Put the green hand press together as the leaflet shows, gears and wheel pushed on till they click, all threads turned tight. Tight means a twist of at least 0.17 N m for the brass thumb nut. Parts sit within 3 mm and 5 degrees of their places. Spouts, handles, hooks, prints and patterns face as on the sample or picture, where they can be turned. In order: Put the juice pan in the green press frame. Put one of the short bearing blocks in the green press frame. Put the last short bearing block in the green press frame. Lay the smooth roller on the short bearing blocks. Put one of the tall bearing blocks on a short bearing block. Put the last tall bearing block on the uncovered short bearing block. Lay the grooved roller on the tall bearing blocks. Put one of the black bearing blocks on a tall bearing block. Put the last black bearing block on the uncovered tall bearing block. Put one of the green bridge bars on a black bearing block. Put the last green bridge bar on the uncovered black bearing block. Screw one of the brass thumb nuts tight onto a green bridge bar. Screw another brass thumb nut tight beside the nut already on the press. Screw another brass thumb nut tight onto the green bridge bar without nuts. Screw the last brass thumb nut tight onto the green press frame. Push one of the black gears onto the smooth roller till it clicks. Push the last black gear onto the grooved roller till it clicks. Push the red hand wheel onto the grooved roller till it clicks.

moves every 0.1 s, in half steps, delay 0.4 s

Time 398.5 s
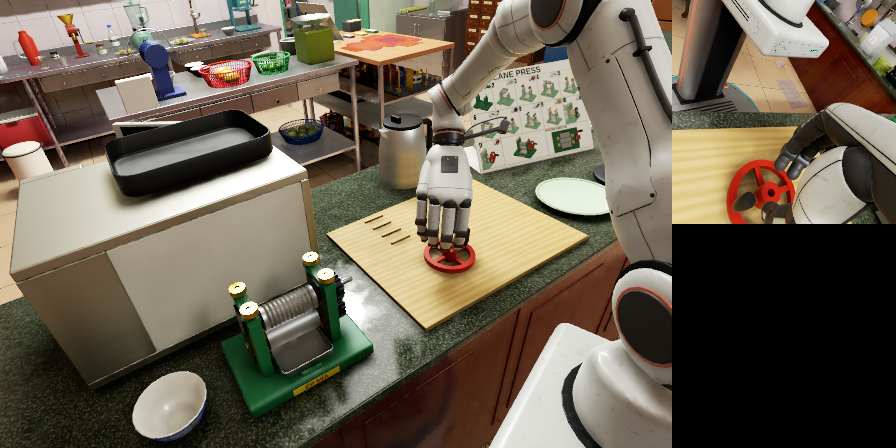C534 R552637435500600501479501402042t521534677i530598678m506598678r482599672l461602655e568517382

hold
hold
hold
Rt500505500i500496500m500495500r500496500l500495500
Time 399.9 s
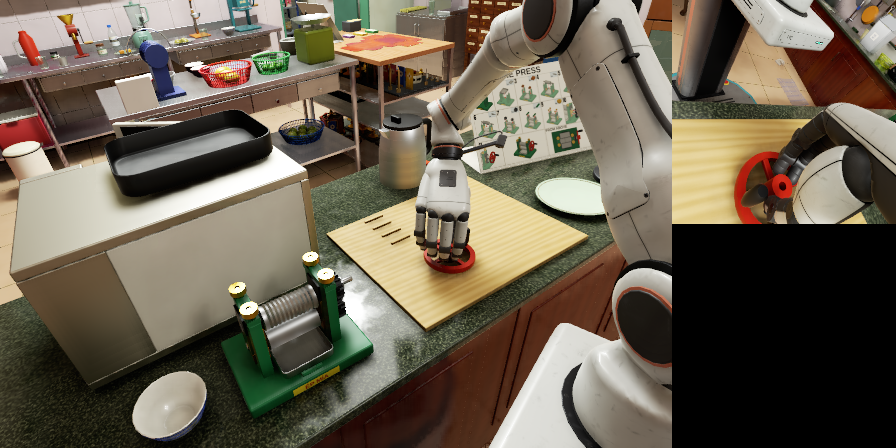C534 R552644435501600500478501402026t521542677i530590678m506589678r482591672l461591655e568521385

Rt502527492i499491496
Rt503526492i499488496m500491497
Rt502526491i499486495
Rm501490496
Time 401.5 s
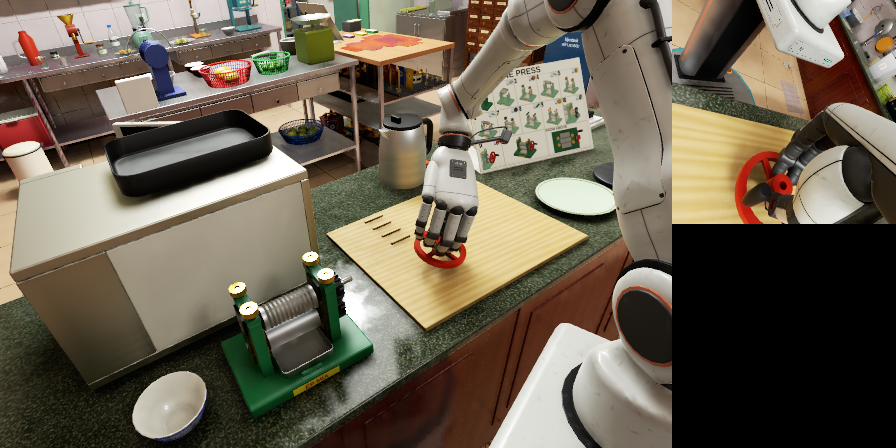C534 R545636430475597505496504400021t522546676i530588678m506588678r482582672l461586655e570512377

R467494469511466545500
R467496472510468544500
R466496470510468544500
R464494471511468545500
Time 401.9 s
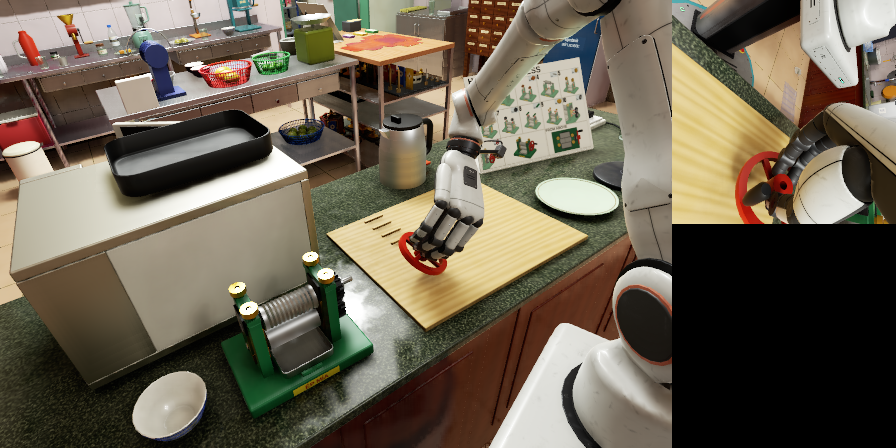C534 R536633423444583503517515403020t522547676i530588678m505588678r482582672l461586655e572508372

R464496471511466545500
R464496471512468543500
R461496471510468544500t503535486m502485493
R459496472511468545500
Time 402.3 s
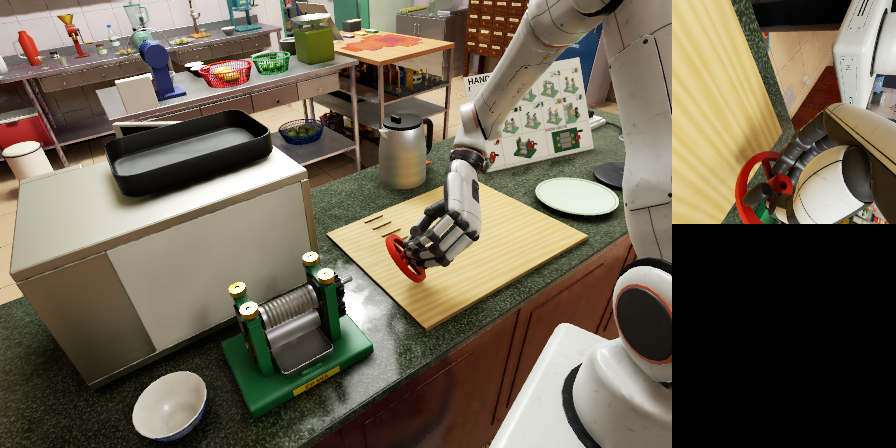C534 R526631415418556490534534412020t522547676i530588678m505588678r482582672l461586655e573509374

R458496473513468544500
R458496473512468543500
R461496474510472539500
R462498475508476533500
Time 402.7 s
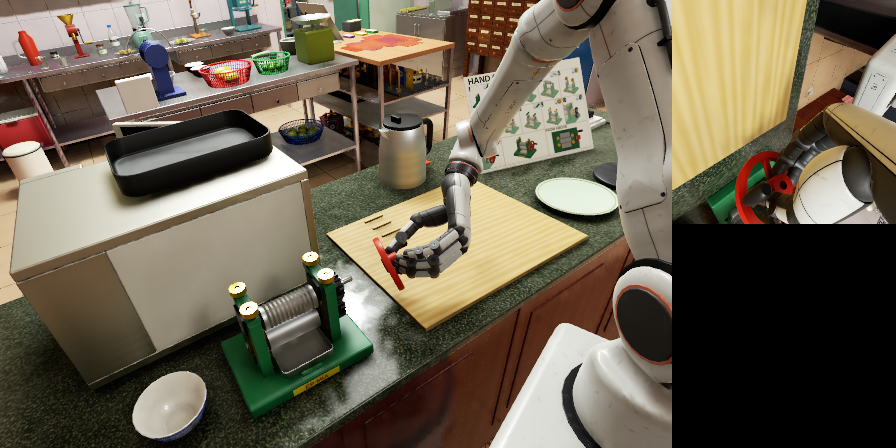C534 R518629409409532474540550423020t522547676i530588678m506588678r482582672l461586655e572512377

R469496480507484524500
R477496484504492514500
hold
R498498497
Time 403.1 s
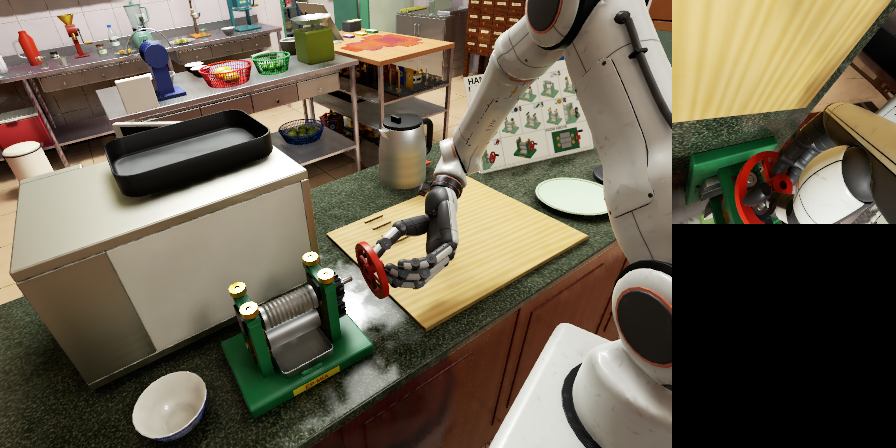C534 R509628402411507455537568437020t522547676i530588678m506589678r482582672l461586655e568518383

hold
hold
R501498497
R496496498499498498500
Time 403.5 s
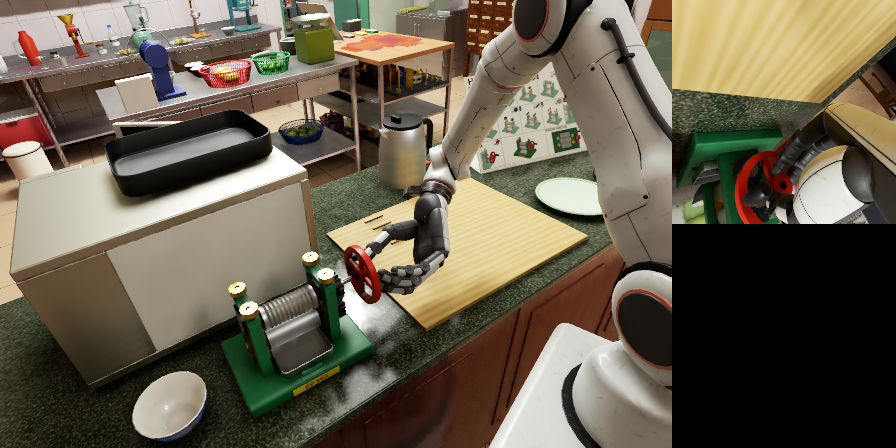C534 R505627400414500450535573441020t522547676i530588678m506589678r482582672l461586655e565520384

R491496497499496498500t503534487m500484493
R488496496496496498500
R489496495496496498500
R492498496
R491498494
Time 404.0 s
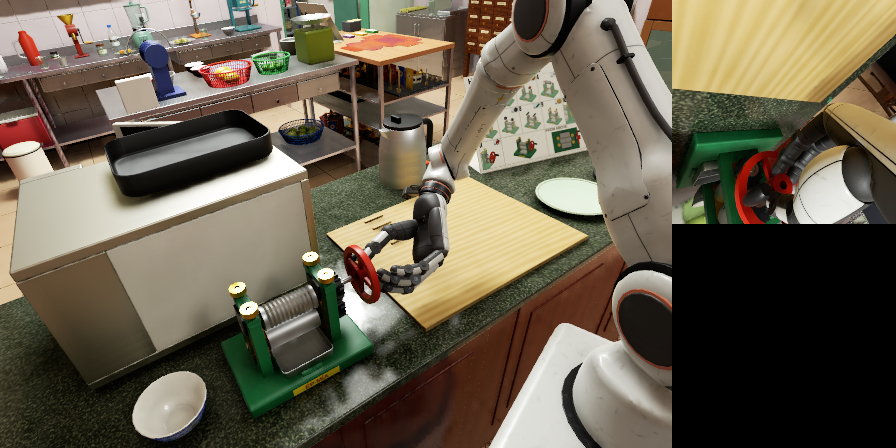C534 R504627400414501449536572441020t522547676i530588678m506589678r482582672l461586655e564520384

R491498494
R490496492
R490496492
R491498494
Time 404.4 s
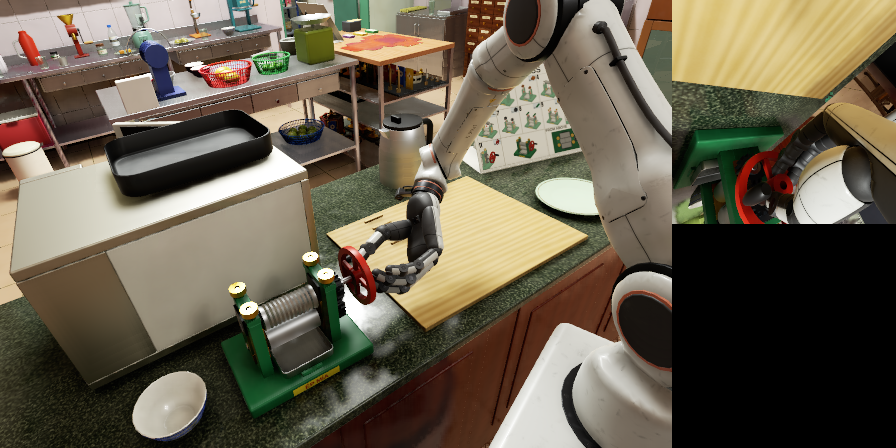C534 R502627399415501447538571440020t522547676i530588678m505588678r482582672l461586655e562521384

R493498493
R492496491
R492496491
R491498494
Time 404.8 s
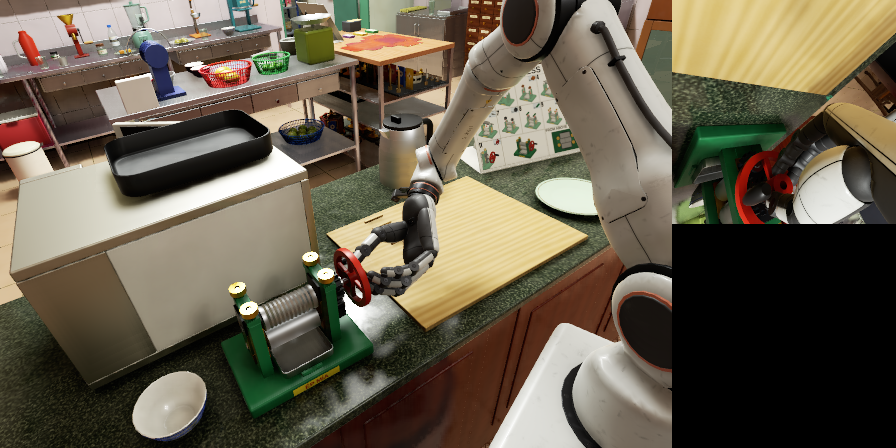C534 R500627398415501447538571440020t522547676i530588678m505588678r482582672l461586655e561521384

R490498492
R490498492t502533487m502483492
R490496492
R490496492
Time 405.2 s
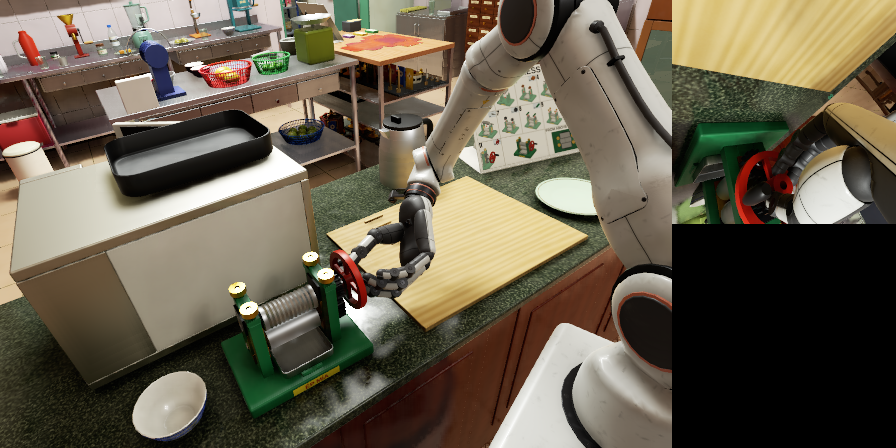C534 R498627397415501447538571440020t522547676i530588678m505588678r482582672l461586655e560520383

R487496492
R486496490
R486496490
Rt504536486m500487496
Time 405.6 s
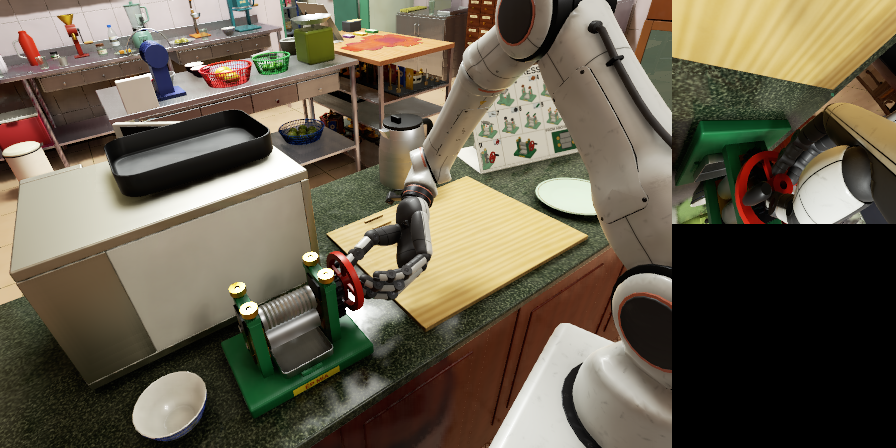C534 R497627396415501447538571440020t522547676i530588678m506588678r482582672l461586655e559520383

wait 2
R492498491
R497498495
R502498499
R504496499
R507496500
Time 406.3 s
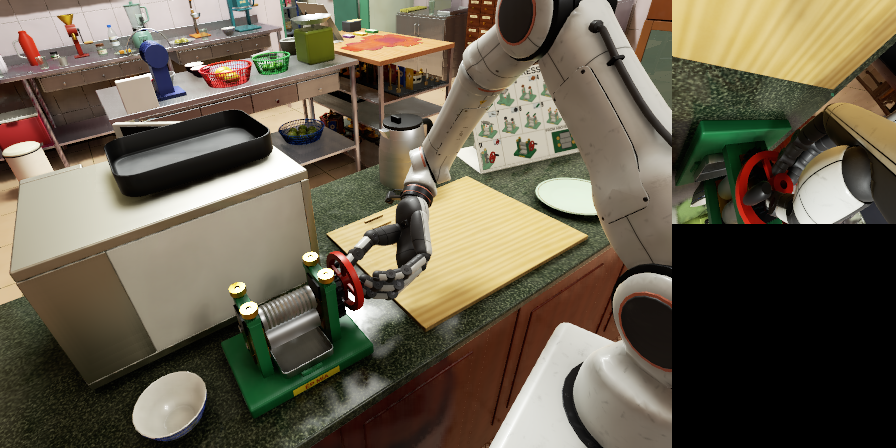C534 R496627396415501447538571441020t522547676i530588678m505589678r482582672l461586655e559520383

R507498500
R506498501
hold
hold
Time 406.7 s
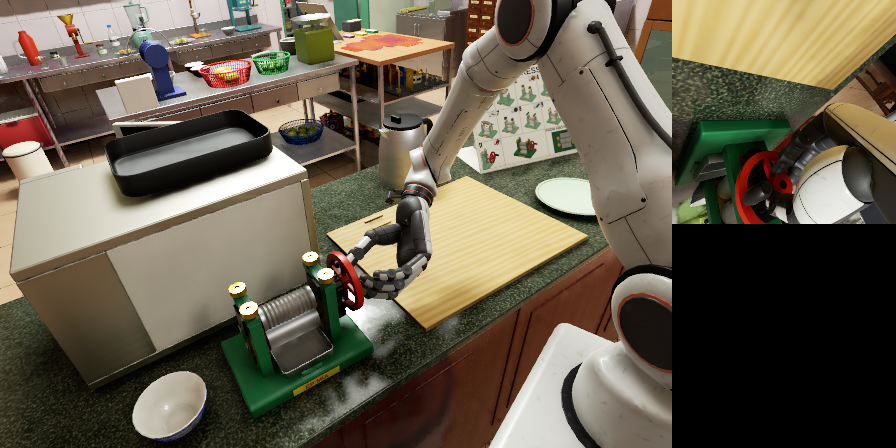C534 R497627396415501447538571440020t522548676i530589678m505589679r482582672l461586655e559520383

hold
R503498501500500500500t501518494i499489497m500493497
Rt500501500i500499500m500499500
Rt500499500i500501500m500501500r500501500l500501500
R504498499t500499500i500501500m500501500r500502500l500502500
R504498499t500499499i500501499m500502499r500503500l500503500
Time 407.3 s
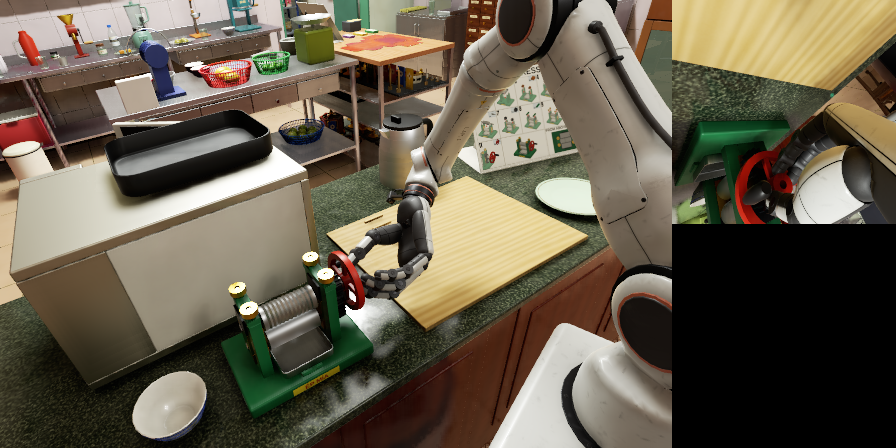C534 R497627396415501447538571440020t522548676i530589678m505589679r482582672l461586655e560520383

R504498499t500498499i500502499m500502499r500504500l500504500
R503498501t500492500i500506499m501506499r500511500l500511500
Rt499493501i500506500m501504500l500510500
Ri500502500m500502500r500507500
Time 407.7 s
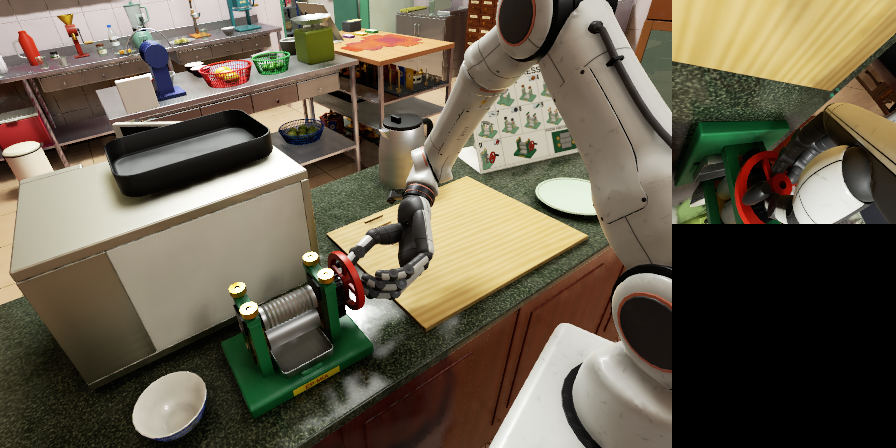C534 R498627396415501447538571440025t522545676i530591679m505591679r482584672l461587656e560520383

Rm500499500
R503500498i500498500
R512500504
R522498512
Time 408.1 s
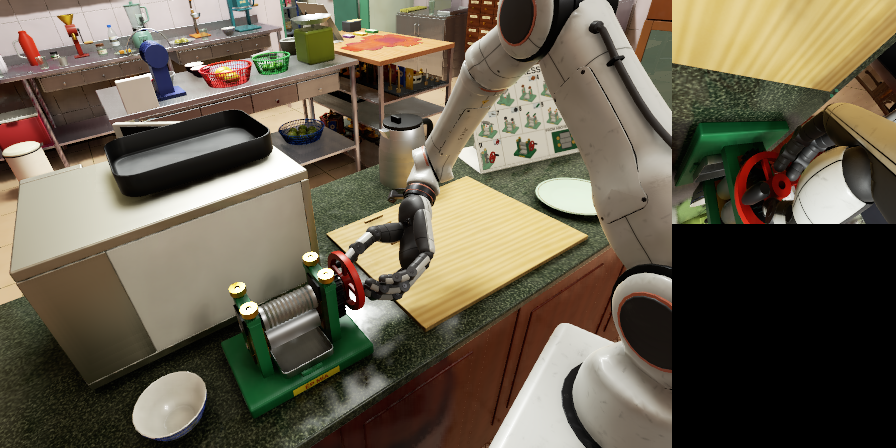C534 R498627397415501447538571440037t522538676i530597678m506596678r482594672l461598656e560521383

R542498523
R558494533
R564478534
R557460531
R547450526
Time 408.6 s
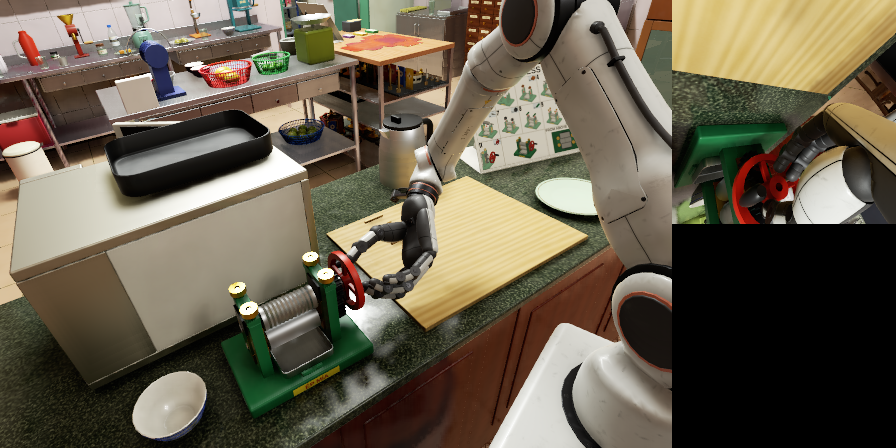C534 R500627398415501447538570440037t522537677i530595678m506595678r482596672l461599656e561521384

R535450520
R523462513
R513478506
R506488501
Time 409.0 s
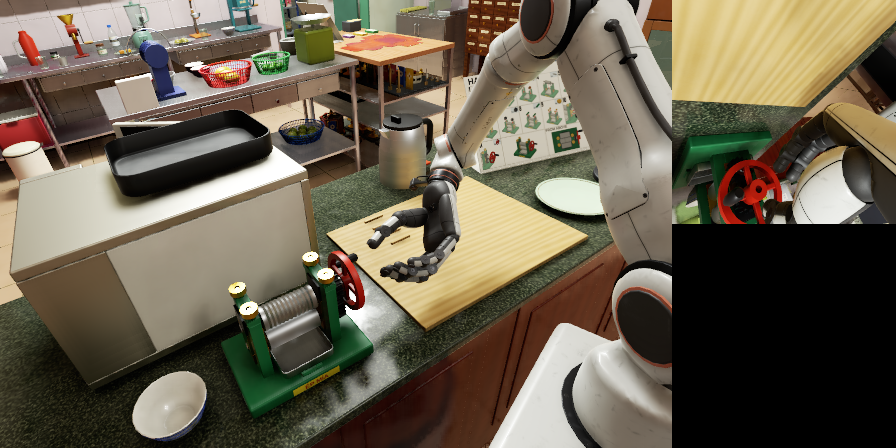C534 R513623405415501447538570440037t522537677i530595678m506595678r482596672l461599656e568520385

hold
hold
hold
hold
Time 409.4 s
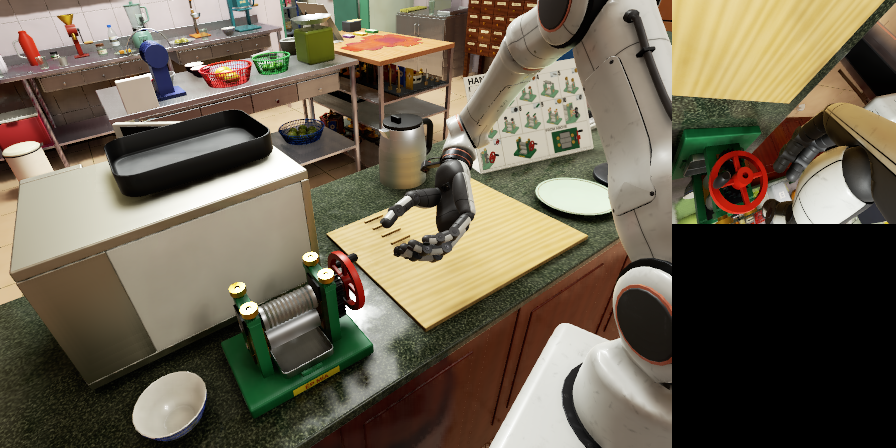C534 R518615409415501447538570440037t521537677i530595678m506595678r482596672l461599656e571518383

hold
hold
hold
hold
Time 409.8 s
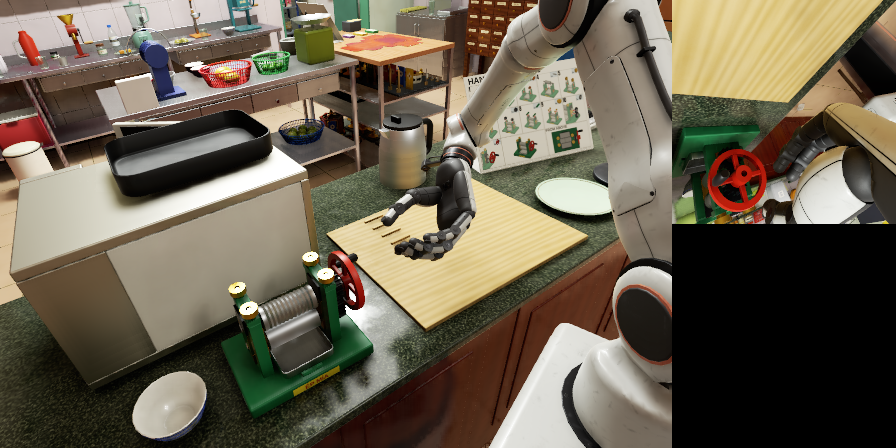C534 R519614409415501447538570440037t521537677i530595678m506595678r482596672l461599656e571518383

hold
hold
hold
hold
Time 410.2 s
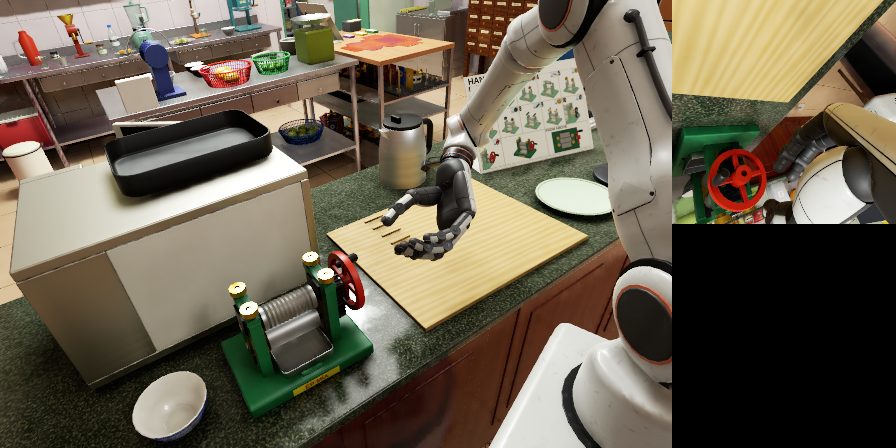C534 R519614409415501447538570440037t521537677i530595678m506595678r482596672l461599656e571518383

hold
hold
hold
hold
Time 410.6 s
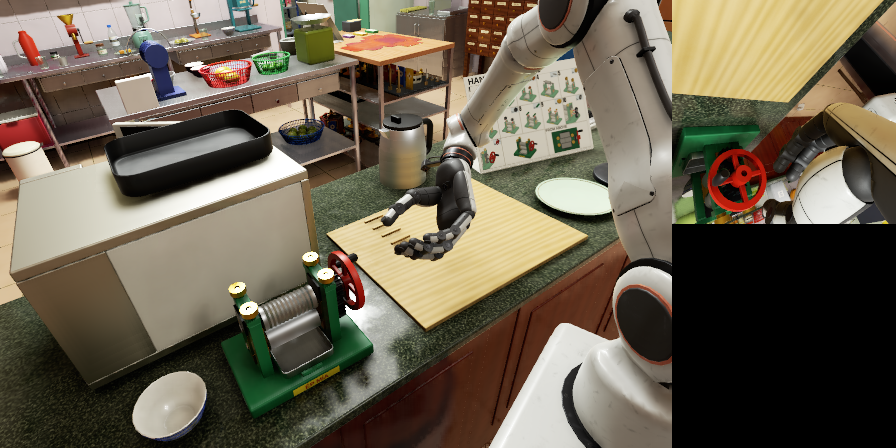C534 R519614409415501447538570440037t521537677i530595678m506595678r482596672l461599656e571518383

done
